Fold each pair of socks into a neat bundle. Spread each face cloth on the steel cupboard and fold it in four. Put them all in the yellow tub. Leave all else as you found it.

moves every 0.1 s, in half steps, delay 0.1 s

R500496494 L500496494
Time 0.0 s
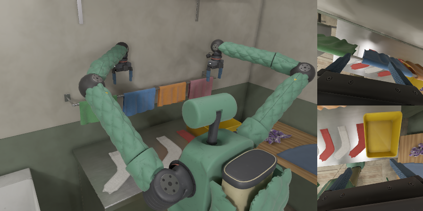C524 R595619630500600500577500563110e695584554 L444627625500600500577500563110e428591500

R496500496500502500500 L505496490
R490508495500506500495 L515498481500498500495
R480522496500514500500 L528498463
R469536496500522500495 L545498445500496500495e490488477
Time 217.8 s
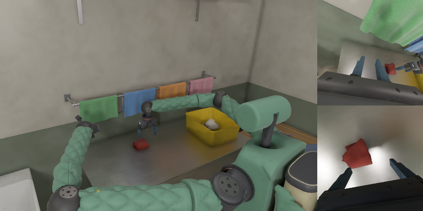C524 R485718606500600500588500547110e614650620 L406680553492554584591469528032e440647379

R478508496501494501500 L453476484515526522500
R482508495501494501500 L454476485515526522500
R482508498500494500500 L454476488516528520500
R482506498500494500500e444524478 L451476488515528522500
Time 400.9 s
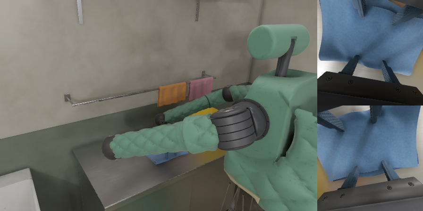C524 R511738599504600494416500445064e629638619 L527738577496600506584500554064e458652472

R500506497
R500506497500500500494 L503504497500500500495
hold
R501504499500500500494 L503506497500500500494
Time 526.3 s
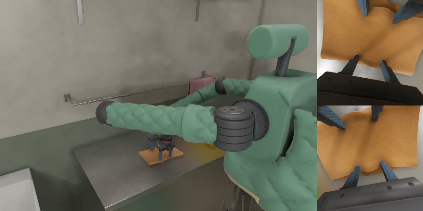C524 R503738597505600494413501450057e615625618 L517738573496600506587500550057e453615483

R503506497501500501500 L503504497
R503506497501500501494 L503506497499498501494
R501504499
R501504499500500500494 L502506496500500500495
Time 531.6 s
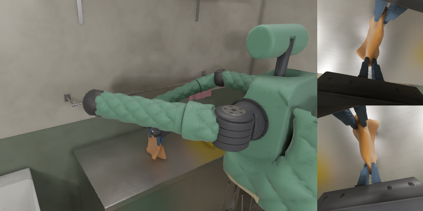C524 R494710592504600494413500450009e612611619 L507710568497600505587500550010e445597470

R504502499
L504502499
R503500497
hold
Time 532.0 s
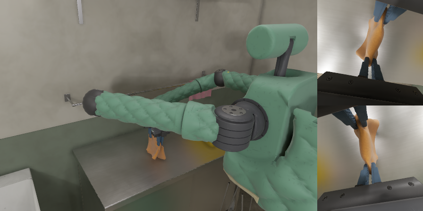C524 R494710592504600494413500450009e612611619 L508710568497600505587500550010e445597470

hold
hold
hold
L504500499
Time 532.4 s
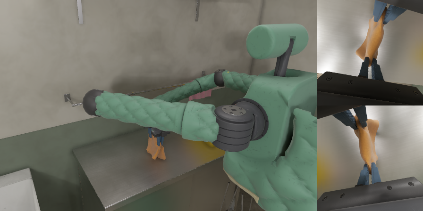C524 R494710591504600494413500450009e612611619 L508710568497600505587500550010e445597470

hold
hold
hold
hold
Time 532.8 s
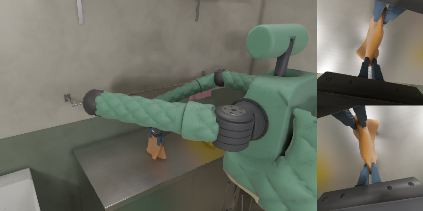C524 R494710591504600494413500450009e612611619 L508709568497600505587500550010e445597470

hold
hold
hold
hold
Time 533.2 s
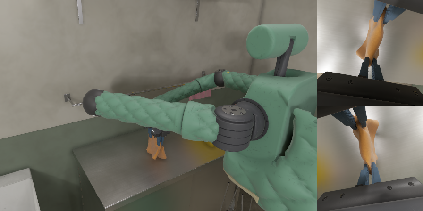C524 R494710591504600494413500450009e612611619 L508709568497600505587500550010e445597470

hold
hold
hold
hold
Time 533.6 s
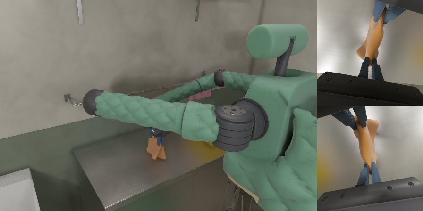C524 R494710591504600494413500450009e612611619 L508709568497600505587500550010e445597470

hold
R503500500 L504502499
R507502502 L508504500500502503500
R511506503498500504500 L514506503498502504500
R521510508495500510500 L522510509494500508500
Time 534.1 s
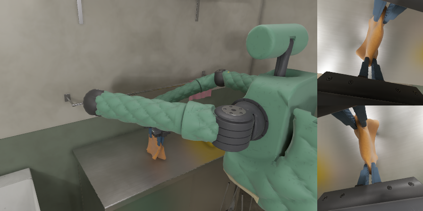C524 R495710592503600494413499450009e613611620 L509710568495600505587502549010e445598472

R531512515494500511500e522534504 L529512514492500512500
R533514518492500512500e525534504 L536514516494502514500e541516577
R532516517492502515500 L536516516492502515500
R532516514492502515500 L533516515491500517500
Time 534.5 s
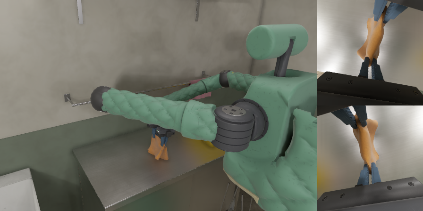C524 R500713595495599489414490451009e621613623 L514713571488599501587510549010e450597481

R533518515492500515500 L533518515491500517500
R532518514491500517500 L532518514491500517500
R532518514491500517500 L532518514492500518500
R531518513491500517500 L532518514492500518500
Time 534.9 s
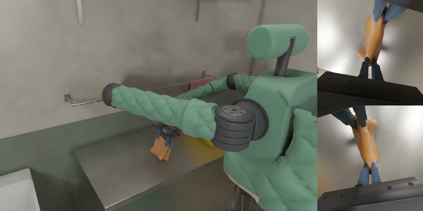C524 R508717599482597482416476452009e638619626 L521717576475597493584525548009e461599498

R529518514491500517500 L532520514491502517500e558530569
R529522514491500517500e526544495 L531522513491500517500e561528563
R528522512492500515500 L528522512491500517500e557530559
R525520512492500515500 L526520511492500515500e559534555
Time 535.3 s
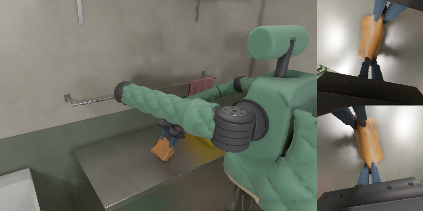C524 R513720603472593477419464454009e648624627 L527720579465593488581536546009e469600508

R527526508491500514500e519556488 L528524510492500515500
R525522512492500515500e525556488 L526524511492500515500
R529528511492500515500e522558488 L529528511492500515500
R526520514492500515500 L528520515492500515500
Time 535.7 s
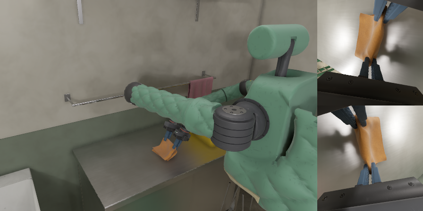C524 R520726606462588471424452456009e662630626 L533726582454587482576549543009e482605520

R526524511492500512500 L528524512491500514500
R528528510494500511500 L528528510492502512500
R526526511494500511500 L528528510494502511500e558544533
R525526509495500510500 L525526509495500510500e561544534
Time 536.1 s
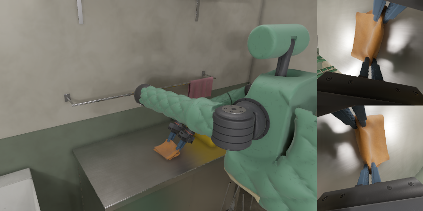C524 R526731610455582466428444459009e670636624 L539731586447582477572557540009e493610528

R522524509495500510500 L524524511497500508500
R518518508497502508500 L518520508498500507500
R511514503 L511514503497500506500
R503506500500500503500
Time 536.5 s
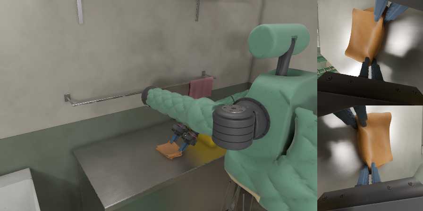C524 R529735612450579464431439461009e675639622 L543735588444579476569561539009e499613531

L502502496
hold
R499500496
hold
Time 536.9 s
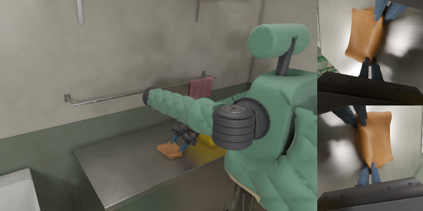C524 R530736612450579464432438461009e676640622 L543735588443578475568562538009e500614532

hold
L500502497
L499502496
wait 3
R500496497501500499516
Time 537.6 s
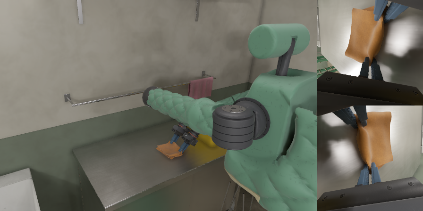C524 R530736612450579464432438461009e676640622 L543735588443578475568562538009e500614532

R500494497
R500494497
R500498494
R502500493499498499500
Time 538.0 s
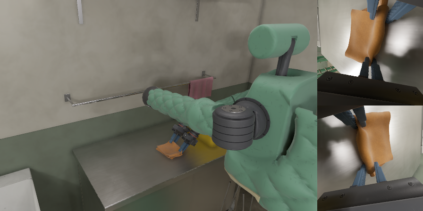C524 R530735612450579464431439461025e676639622 L543735588443578475568562538009e500614532

R505500487494494497500
R509498481489490494500
R512498472486488491500
R514498468486486491500e456524497
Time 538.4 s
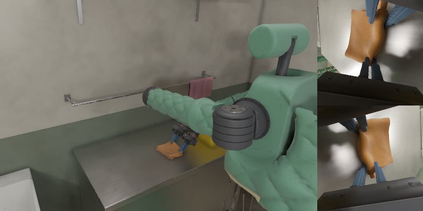C524 R531734609456578456431439461025e675641622 L543735588443578475568562538009e500614532

R514500468488488492500
R514500471489490494500
R514502474492492494500
R511502479493494495500
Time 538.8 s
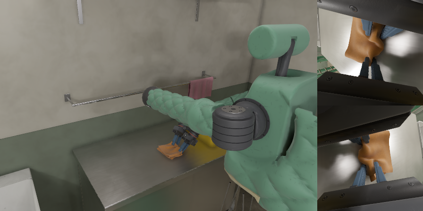C524 R534734603462576447432438461025e674642622 L543735588443578475568562538009e500614532

R508502485
R503502492499498499500
R502502496
hold
